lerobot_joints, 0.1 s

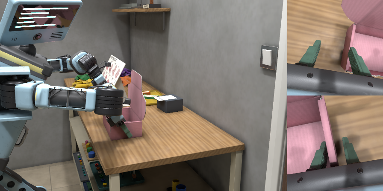R joints 117 33 -103 118 50 -86 94, 516 -138 24, 50 -14 -86, -9 -99 11, 32. L joints 113 41 -77 125 60 -92 74, 513 142 146, 53 -5 -85, -10 -99 0, 60. Torso joints 363. Base. Camera 111 -1404 572, 34 90 -27, 93 -36 -2
{"right_j1.pos": 116.6, "right_j2.pos": 32.6, "right_j3.pos": -102.9, "right_j4.pos": 117.6, "right_j5.pos": 50.1, "right_j6.pos": -86.2, "right_j7.pos": 94.2, "right_grip.pos": 29, "left_j1.pos": 113.1, "left_j2.pos": 41.3, "left_j3.pos": -76.7, "left_j4.pos": 125.0, "left_j5.pos": 59.6, "left_j6.pos": -91.9, "left_j7.pos": 74.2, "left_grip.pos": 54, "t1.pos": 363.1, "forward.pos": 0.0, "left.pos": 0.0, "turn_left.pos": 0.0}

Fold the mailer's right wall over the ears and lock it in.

{"right_j1.pos": 115.2, "right_j2.pos": 31.3, "right_j3.pos": -105.3, "right_j4.pos": 116.8, "right_j5.pos": 45.8, "right_j6.pos": -87.1, "right_j7.pos": 96.1, "right_grip.pos": 29, "left_j1.pos": 113.2, "left_j2.pos": 41.1, "left_j3.pos": -76.7, "left_j4.pos": 124.5, "left_j5.pos": 59.7, "left_j6.pos": -91.8, "left_j7.pos": 73.8, "left_grip.pos": 54, "t1.pos": 362.3, "forward.pos": -0.1, "left.pos": -0.1, "turn_left.pos": 0.0}
